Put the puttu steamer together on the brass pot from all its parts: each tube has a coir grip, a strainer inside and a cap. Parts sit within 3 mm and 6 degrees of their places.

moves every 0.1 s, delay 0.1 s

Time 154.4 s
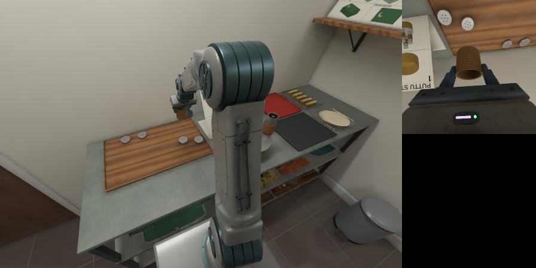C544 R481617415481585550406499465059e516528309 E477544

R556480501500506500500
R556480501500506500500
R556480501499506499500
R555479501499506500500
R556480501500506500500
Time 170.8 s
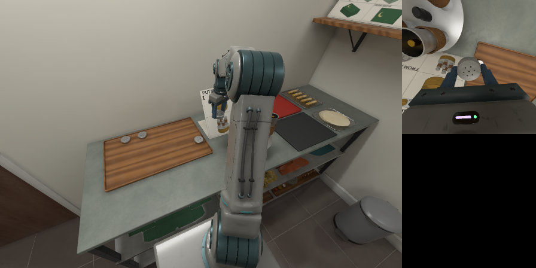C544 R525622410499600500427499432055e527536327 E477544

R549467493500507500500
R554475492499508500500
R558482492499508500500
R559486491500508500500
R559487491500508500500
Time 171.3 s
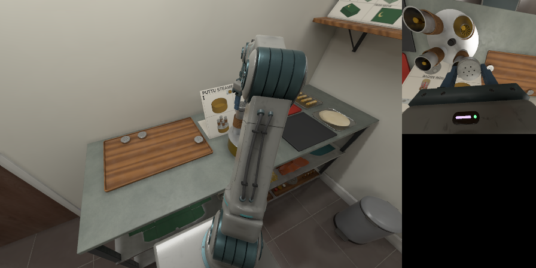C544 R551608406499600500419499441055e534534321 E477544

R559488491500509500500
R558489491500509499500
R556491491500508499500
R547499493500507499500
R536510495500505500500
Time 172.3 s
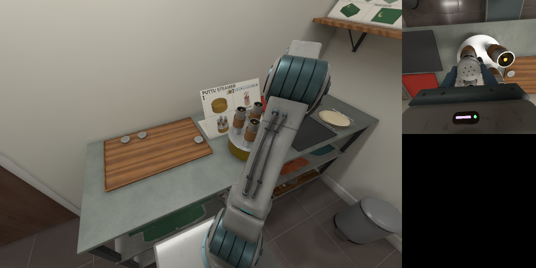C544 R587608401499600500410499457055e547538323 E477544

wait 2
R500504500
R501509500
R501516500
R501519500
R500518499
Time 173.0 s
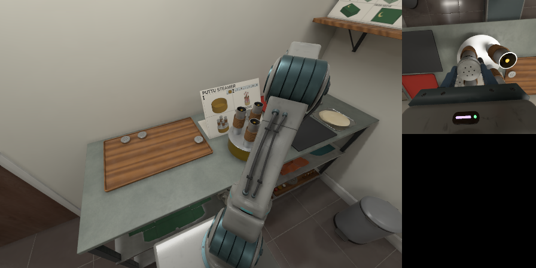C544 R587611401499600500410499457055e547538323 E477544

R500514499
R500510500
R500507500
R500504500
hold
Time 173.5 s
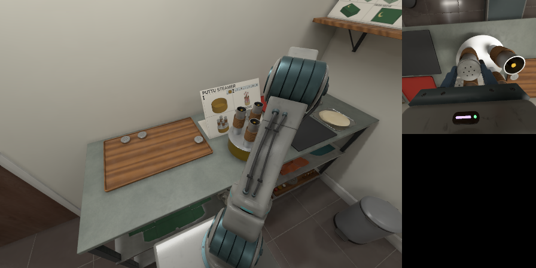C544 R587618401499600500410499457055e547539324 E477544

R500500500
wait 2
R500502500
R500504500
R500505500
R500503500500500500518
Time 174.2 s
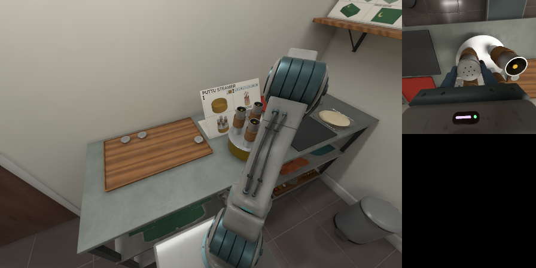C544 R587619401499600500410499457055e548539325 E477544

hold
hold
R500500500
hold
hold
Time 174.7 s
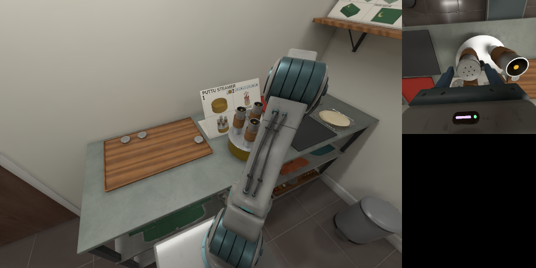C544 R587620401499600500410499457073e548539325 E477544

R500499500
R500493500
R498486500
R489475501
R477471503501501500500
R460478506502501500500
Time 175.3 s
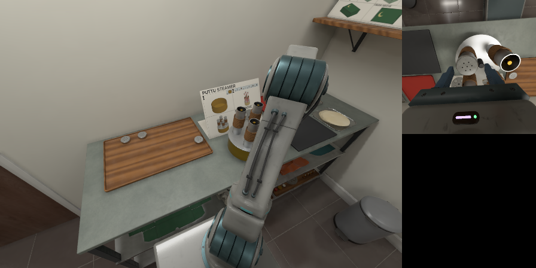C544 R583612401499600500410500457073e545537323 E477544

R448491508502501501500
R440501509502501501500
R439504509502502501500
R439504509503502501500
R440503509503502501500
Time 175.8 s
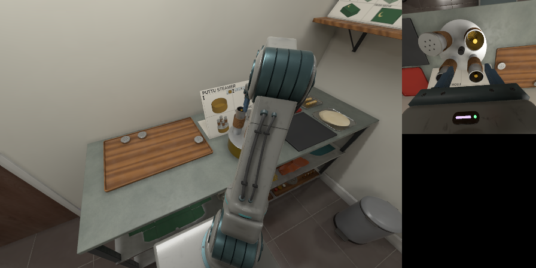C544 R558610405498600504409500460073e536533320 E477544

R440505509502501501500
R440507509502501501500
R441511510503502502500
R443515509503502502503
R443519509
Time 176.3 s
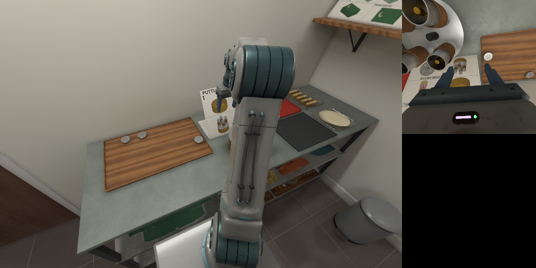C544 R525615410496600509407500463076e526532320 E477544

R443521509502501501500
R443522509503501501500e486507512
R445521508503502501500
R445521509503502501500
R444522509
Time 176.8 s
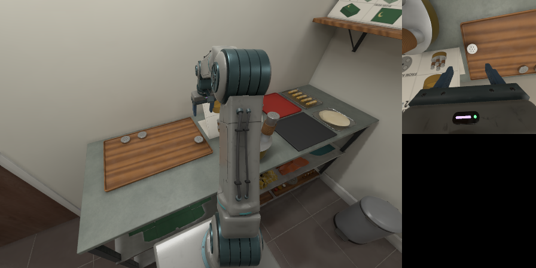C544 R500624414496599512406500465076e519535325 E477544

R443522509502501501500
R443522509503501501503
R444521509503501501500
R444521508503501501500
R444521509503502502500
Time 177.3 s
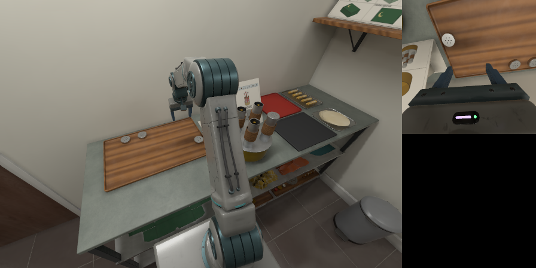C544 R472635419495599516406500467079e507542333 E477544

R444522509
R444522509502501501500
R444522509503501501500
R443521509503502501500
R444521509503502501500
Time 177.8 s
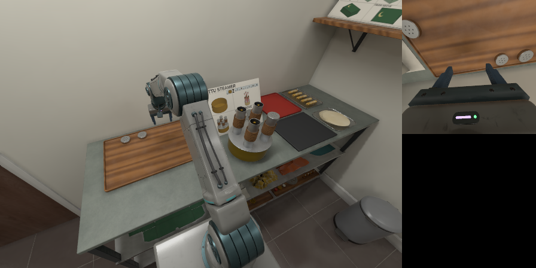C544 R444646423494598520405500470079e491554340 E477544

R444522509503502501500
R444522508503501501500
R445523508503501501500
R449525508502501501500
R462528507502501501500
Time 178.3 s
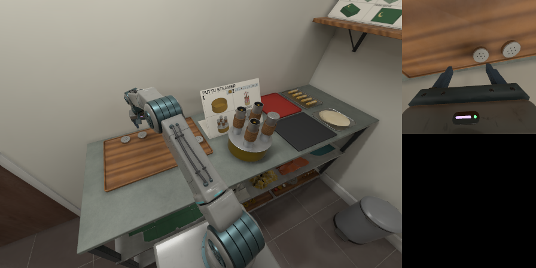C544 R416658427493597524404500472079e473573345 E477544

R476529504
R489523502
R496516501501500501500
R500507501
hold
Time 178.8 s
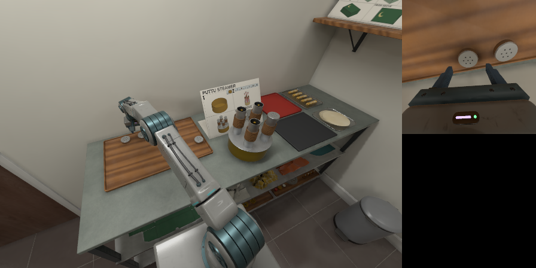C544 R407669428493596526404500473079e465589348 E477544

hold
hold
R501505500
R501510500
R501518500
R501522500
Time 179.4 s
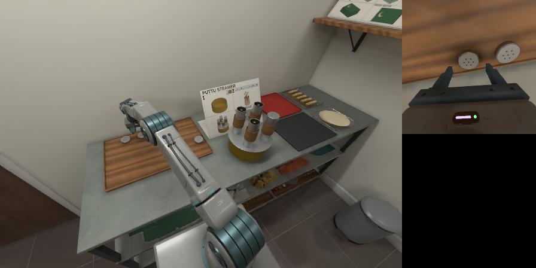C544 R407671428492596526404500473079e465590348 E477544

R501520500
R500514500
R500506500
hold
hold
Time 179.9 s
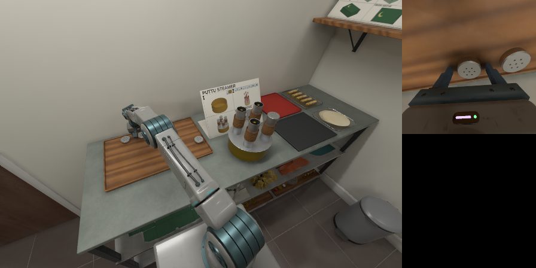C544 R407679428493596526404500473079e465594349 E477544

R500500500500500500460
R500500500500500500460
R500500500500500500460
R500499500500500500490
R500498500500500500490
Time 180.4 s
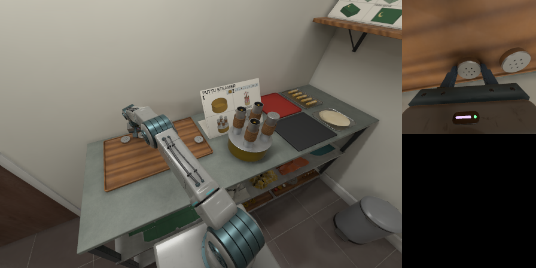C544 R407679428493596526404500473056e465594349 E477544

R501493500500500500490
R502485500
R508471500
R517462499
R533460499
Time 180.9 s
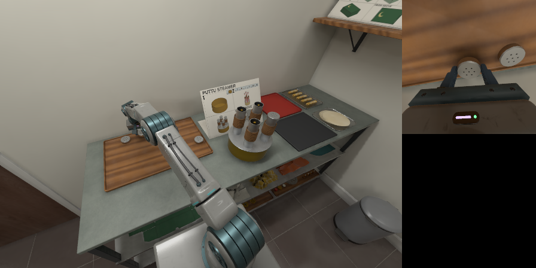C544 R409671428492596526404500473056e466590348 E477544

R546467498
R555473499
R557475499
R557475498
R556476498
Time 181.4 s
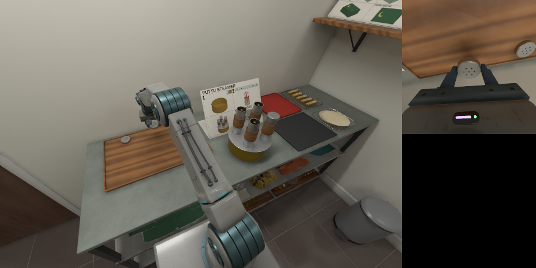C544 R433656428492596526404500473056e480566345 E477544

R556476498
R557476499
R557475499
R557475499
R556476499
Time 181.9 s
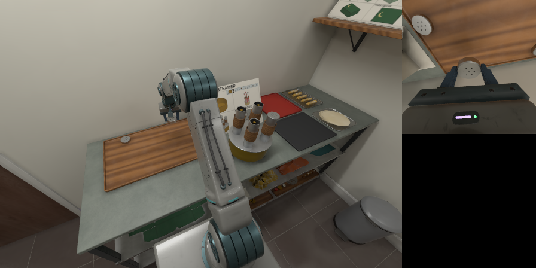C544 R464643427492596526404500473056e500548338 E477544

R556476499
R557476499
R556476499
R556476499
R556475499
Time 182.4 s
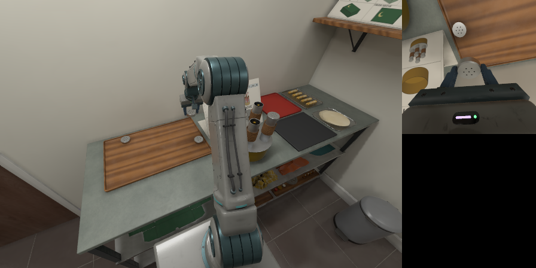C544 R489632427492596526404500473056e512541333 E477544

R557476499
R557476499
R556476499
R556476498
R556476499
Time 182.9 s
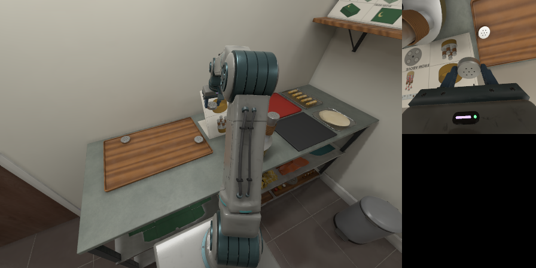C544 R520618426492596526404500473056e527536326 E477544

R557476499e523499495
R557477500e524501497
R558479499
R558481499
R558482499
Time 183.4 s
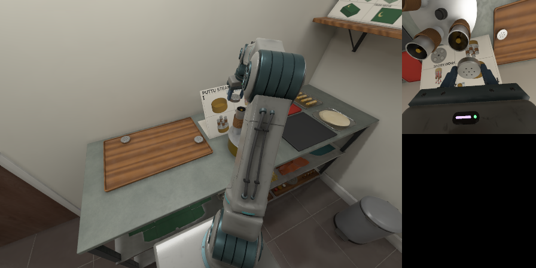C544 R546608426492596526404500473056e535536324 E477544

R557483499
R555486499499501500500
R547497500
R537507500
R520513500
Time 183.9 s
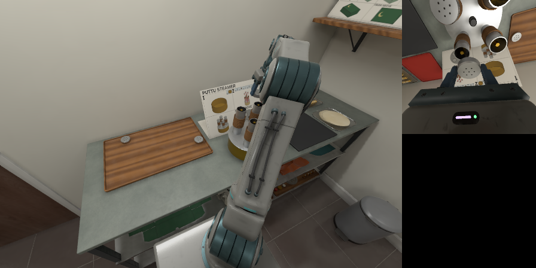C544 R573603425492596525404499473056e546540327 E477544

R507511500
R500507500
hold
hold
hold
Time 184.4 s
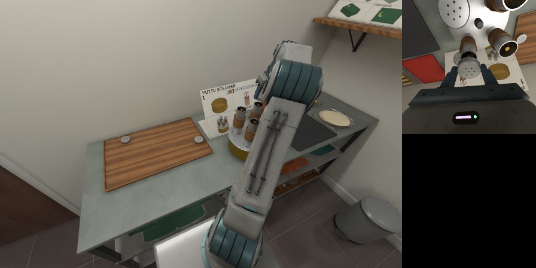C544 R576607425492596525404499474056e549542328 E477544

hold
R499504500
R500509500
R500516500
R500520500
R500519499
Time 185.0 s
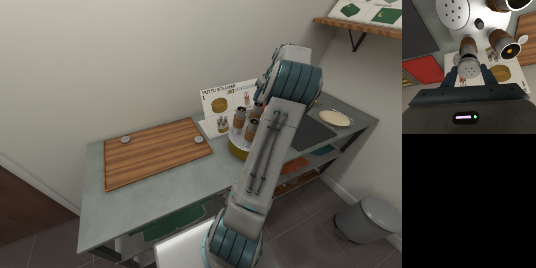C544 R576611425492596525404499473056e549542329 E477544

R500514500
R500510500
R500508500
R500505499
hold
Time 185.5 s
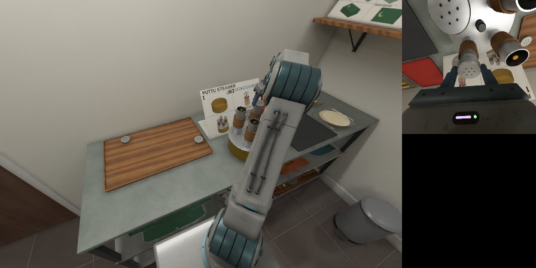C544 R576618425492596525404499474056e550543329 E477544

hold
hold
R500501501
R500503500
R500505500
R500504500500500500517
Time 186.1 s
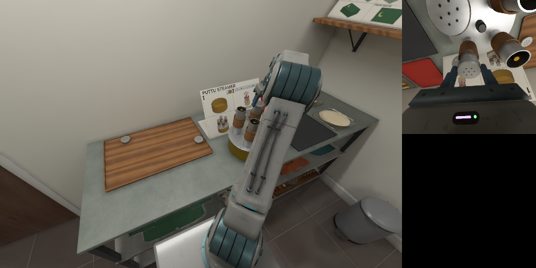C544 R576619425492596525404499474056e550543330 E477544

hold
hold
hold
R500498499
R500493500
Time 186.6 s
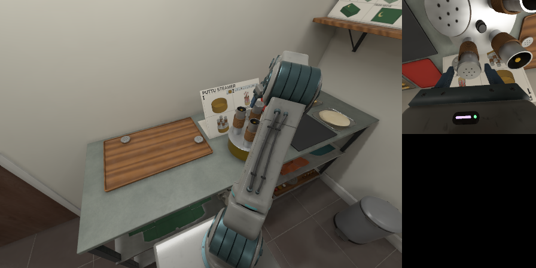C544 R576619425492596525404499474073e550543330 E477544

R499486500
R493473500
R484466499501499500500
R466473499
R450490498501498500500
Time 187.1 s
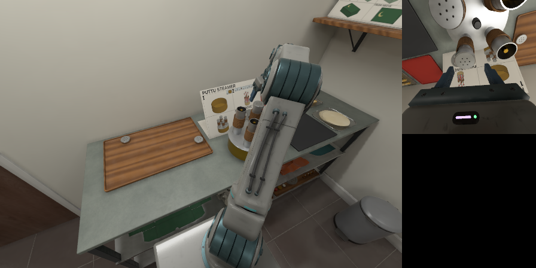C544 R572608425492596526404500473073e548541328 E477544

R441504498
R440510498501498501500
R441512497
R441514497501498501500
R441516498
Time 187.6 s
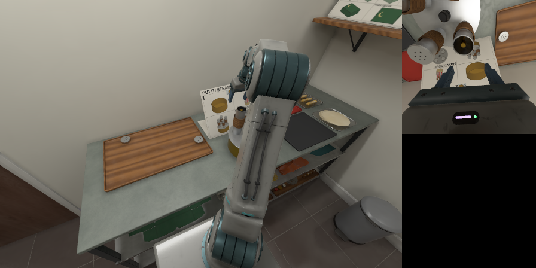C544 R543611424491596527404499471073e536535323 E477544

R442517498501498500500
R443518498
R443518497501498501503
R442518498
R442518498501498501500
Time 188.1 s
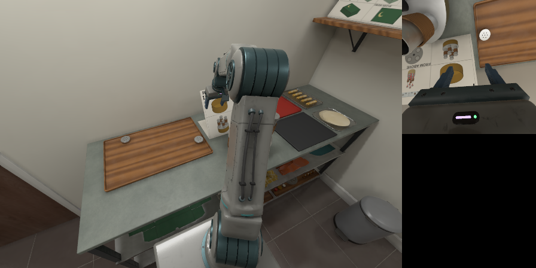C544 R512621423489595529405499468076e525534323 E477544

R442518498
R442517498501499500500
R442517498502499501500
R442518498502498501500
R443518498
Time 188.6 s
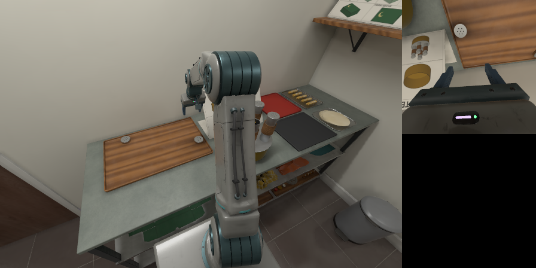C544 R485629422488595530406499466076e516536327 E477544

R443517498501498500503
R442517498
R442517498501498501500
R442518499501498501500
R443518498501498501500
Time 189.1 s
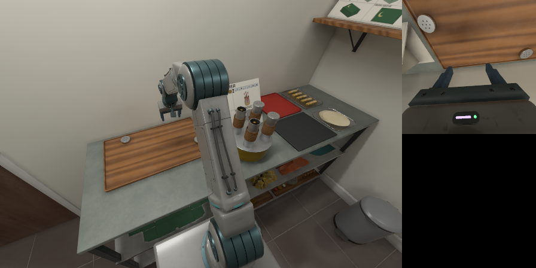C544 R453639421487594531407499463079e499544333 E477544

R442518498
R442517498502499501500
R442518498502498501500
R442517498
R442517498501498500500
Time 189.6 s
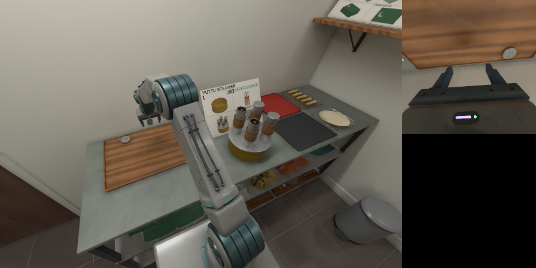C544 R427647420485594532408499460079e485553336 E477544

R442518498
R442518498502498501500
R442518498
R444519498501498501500
R448521498
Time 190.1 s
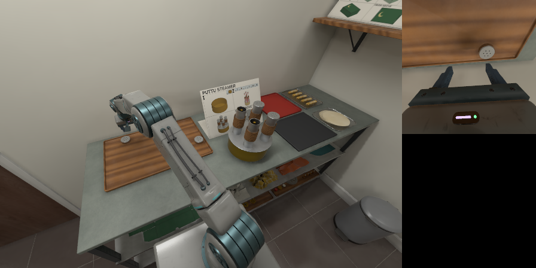C544 R396657419484593533409499458079e464575339 E477544

R461525499501499501500
R475528500
R489523500
R496516501
hold
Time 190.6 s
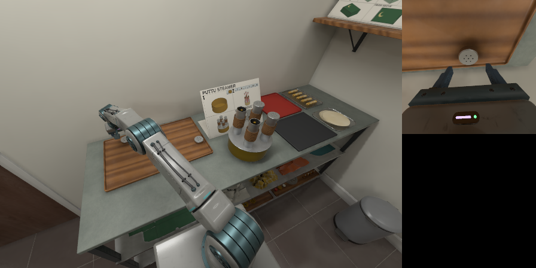C544 R384668418483593533410499457079e456591340 E477544

R501503500
R501500500
hold
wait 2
R500504500
R500510500
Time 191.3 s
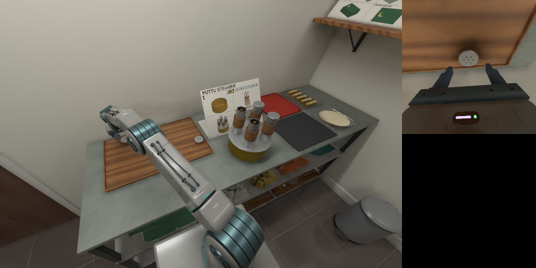C544 R384669419483593534410499457079e456592340 E477544

R500518500
R500523500
R500520500
R500514500
hold
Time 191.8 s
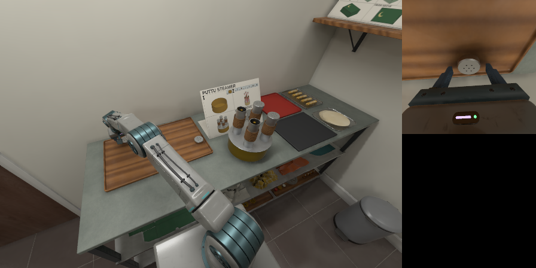C544 R384678419483593533410499457079e455597341 E477544

hold
hold
R501500500500500500460
R500500500500500500460
R500500500500500500460
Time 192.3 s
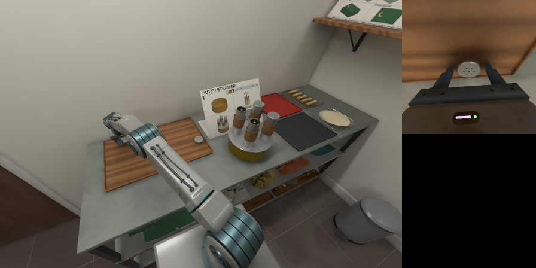C544 R384679419483593534410499457064e455597341 E477544

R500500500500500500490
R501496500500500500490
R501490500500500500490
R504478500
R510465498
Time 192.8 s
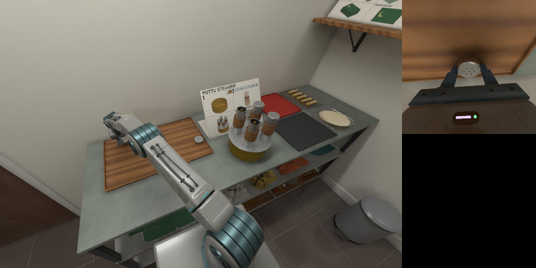C544 R384677419483593534410499457056e455596341 E477544

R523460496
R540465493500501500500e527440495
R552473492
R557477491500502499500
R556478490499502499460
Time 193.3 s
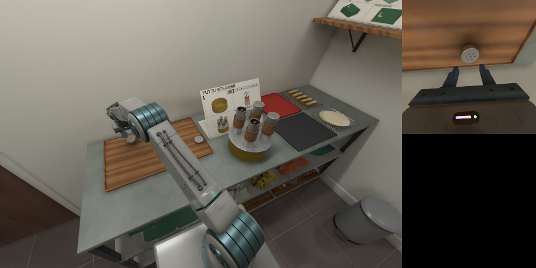C544 R398661416483592534409499458046e465572338 E477544

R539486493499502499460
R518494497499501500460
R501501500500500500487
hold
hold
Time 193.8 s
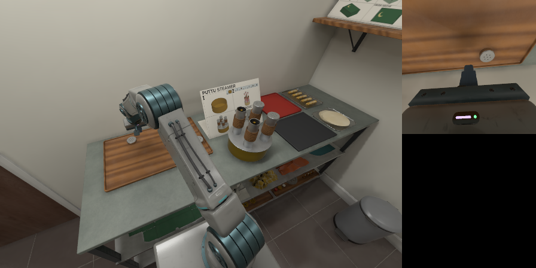C544 R414656414484592534408499460000e475559335 E477544

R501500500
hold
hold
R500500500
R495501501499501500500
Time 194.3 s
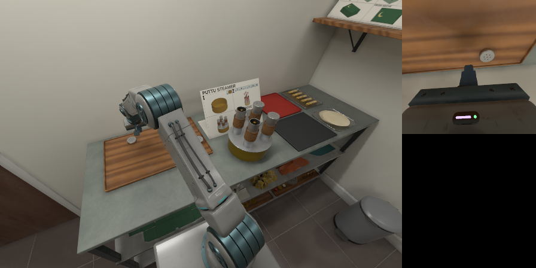C544 R413655414484592535409499460000e474559335 E477544

R489503502498502499540
R478506504496504498540
R469510505495507498540
R462515507494508498540
R462519507494508498539
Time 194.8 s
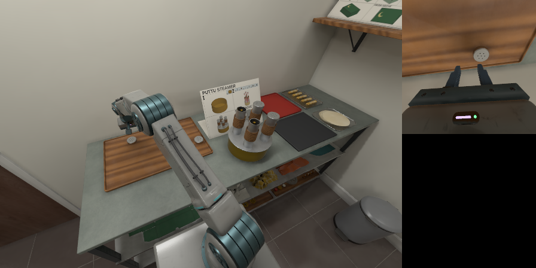C544 R402659416489595529405499468067e465572339 E477544

R472523505496506498500
R484524502498503499500
R494518501
R498512501
R499505501
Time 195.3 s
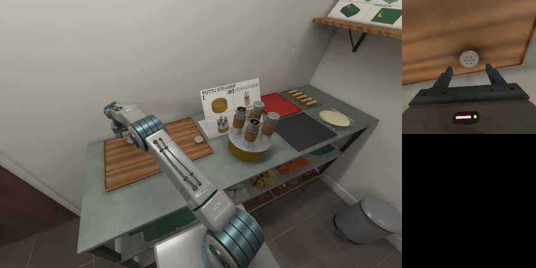C544 R394669417493596525404500473079e459589341 E477544

hold
hold
R500505500
R500511500
R500520500
R499523500
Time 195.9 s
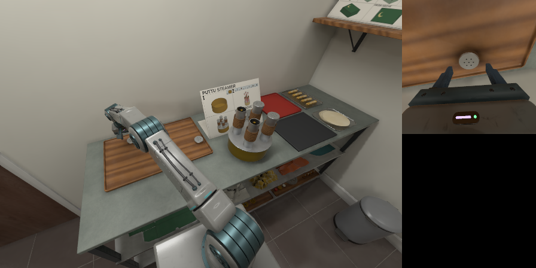C544 R394672417492596525404500473079e458590342 E477544

R500521500
R500514500
R500506500
hold
hold
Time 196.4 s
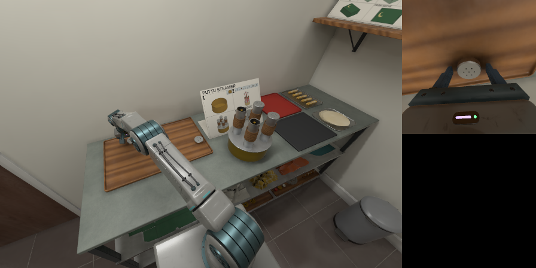C544 R394680417492596526404500473079e457595343 E477544

R500500500500501500460
R500500500500501500460
R500500500500500500460
R500500500500500500490
R500499500500500500490
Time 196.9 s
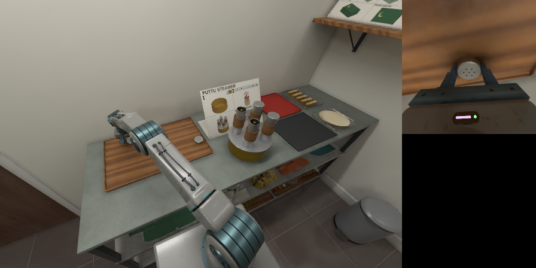C544 R394680417492596526404500473056e457595342 E477544

R500499500500500500490
hold
R501500500
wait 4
R500494500
R501486500
